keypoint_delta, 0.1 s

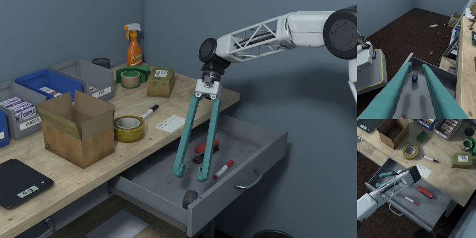R 52 851 1262, -20 78 -60, -95 0 32, 50. Camera 999, 1 46 89, 100 -1 0

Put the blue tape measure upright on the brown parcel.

R500508500499501500499501500
